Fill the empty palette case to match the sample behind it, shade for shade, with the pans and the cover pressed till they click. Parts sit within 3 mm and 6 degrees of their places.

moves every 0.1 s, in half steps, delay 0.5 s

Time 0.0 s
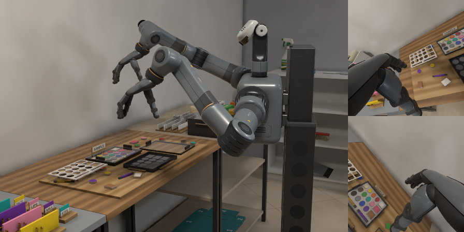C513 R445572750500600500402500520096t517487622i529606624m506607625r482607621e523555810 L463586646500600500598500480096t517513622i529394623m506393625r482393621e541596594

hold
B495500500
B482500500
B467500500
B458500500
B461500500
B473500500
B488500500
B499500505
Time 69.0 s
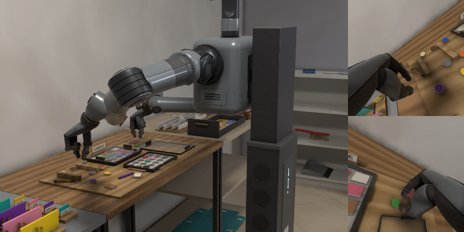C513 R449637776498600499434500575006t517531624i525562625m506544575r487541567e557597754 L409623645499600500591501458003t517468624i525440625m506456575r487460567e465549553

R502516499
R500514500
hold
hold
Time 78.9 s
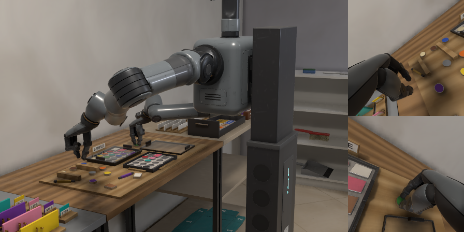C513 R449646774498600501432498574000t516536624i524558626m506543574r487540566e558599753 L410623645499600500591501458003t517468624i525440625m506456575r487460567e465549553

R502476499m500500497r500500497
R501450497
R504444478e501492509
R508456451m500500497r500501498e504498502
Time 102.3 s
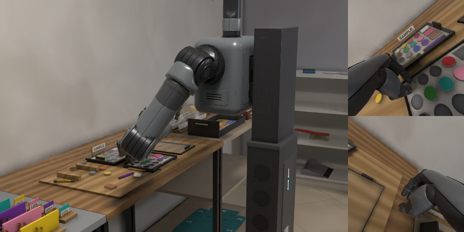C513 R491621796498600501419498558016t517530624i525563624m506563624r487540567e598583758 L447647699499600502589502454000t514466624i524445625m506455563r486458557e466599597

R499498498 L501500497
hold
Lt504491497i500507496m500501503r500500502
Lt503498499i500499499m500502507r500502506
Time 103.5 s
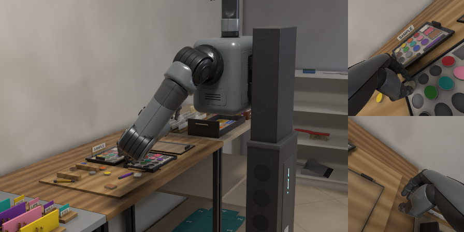C513 R490622797498600500419498558016t517530624i525563624m506563624r487540567e598583758 L447646699500600500589500454004t517468624i525439625m506456573r487459564e465599597

L418500449e483462453
L418502449e488464457
L421504450e492468462
L426506454e492472470
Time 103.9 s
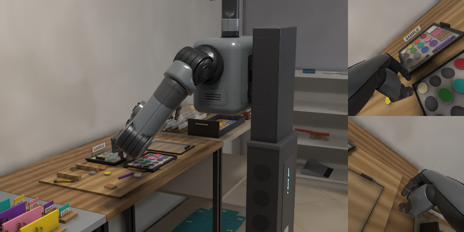C513 R490622797498600500419498558016t517530624i525563624m506563624r487540567e598583758 L440641695500600500589500454006t517470624i525437625m506456575r487460566e463596594

L446516466
R501500502 L468526481
L487524492
L497518499
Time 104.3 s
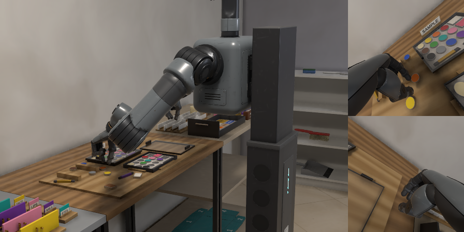C513 R490622797498600500419498558016t517530624i525563624m506563624r487540567e598583758 L422641684500600500589500454006t517470624i525437625m506456575r487460566e460589584

L501516502
L500514500
R499500498
L501504497
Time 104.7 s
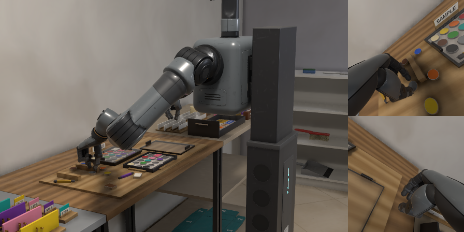C513 R490622797498600500419498558016t517530624i525563624m506563624r487540567e598583758 L412645677500600500589500454006t517470624i525437625m506456575r487460566e459585580

hold
hold
Lt500496500i500503500
Lt500494500i499506500
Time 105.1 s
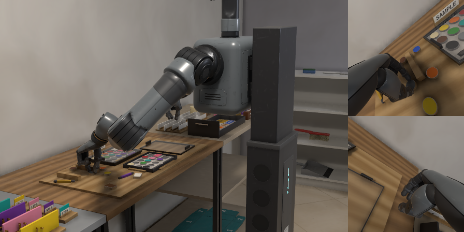C513 R491622797498600500419498558016t517530624i525563624m506563624r487540567e598583758 L412647678500600501589501454006t517470624i525438625m506456575r487460566e460586580

hold
Lt500493499i499507499
Lt500493499i499508499
Lt500494500i499507500
Lt501496499i500505498
Lt501492497i499508496m500500498r500499498
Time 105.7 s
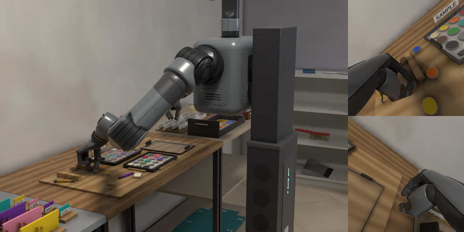C513 R491622797498600500419498558016t517530624i525563624m506563624r487540567e598583758 L412647678500600501589501454004t517468624i525439626m506456575r487460566e460586580

Lt502488495i499511494m500500497r500500497
Li499512495
Lt502488496m500500497r500500497
Lm500500497r500500497
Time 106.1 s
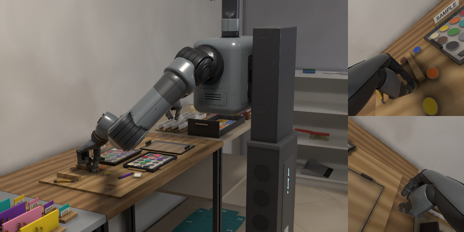C513 R491622797498600500419498558016t517530624i525563624m506563624r487540567e598583758 L412647678499600501589501454000t516465624i524444626m506456575r487460566e460586580

L502504499
Lm500500497r500500497
L502500499
L501478497m500500497r500499497
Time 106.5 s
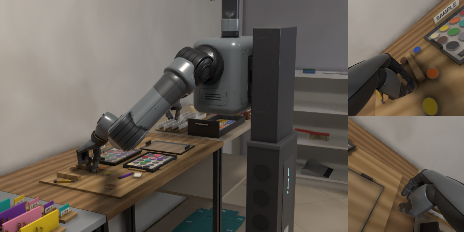C513 R491622797498600500419498558016t517530624i525563624m506563624r487540567e598583758 L412647678499600501589501454000t516465624i524443625m506456572r487460564e460586580

L506454501
L529454512m500500497r500499498
L561470522
L583486531e507518514
